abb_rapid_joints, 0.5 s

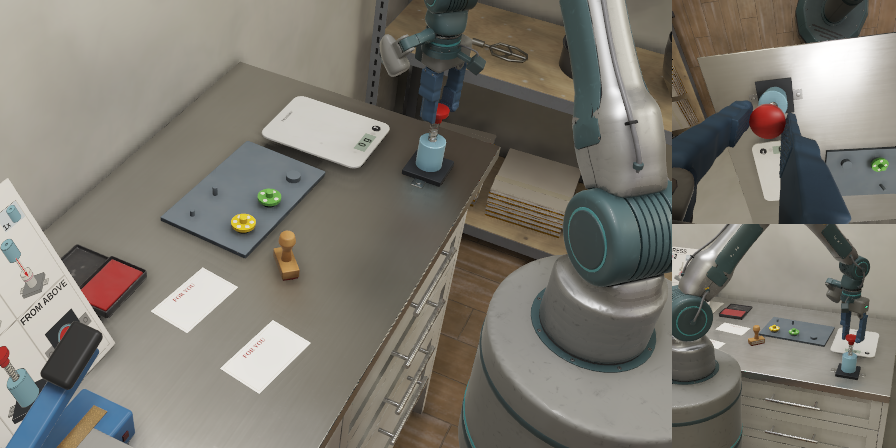R joints 21 37 100 0 44 -22, 555 -206 1052, -1 0 -100, 0 100 0, 40. Torso joints 318. Camera -330 865 1965, 54 -52 -66, -65 -76 7
MoveAbsJ [21.5,36.7,99.7,0.0,43.8,-21.7], vmax, fine, tool0;
g_MoveTo 39.6;
Set_torso [318.1];

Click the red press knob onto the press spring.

MoveAbsJ [21.5,36.7,99.5,0.1,44.1,-21.7], vmax, fine, tool0;
g_MoveTo 53.4;
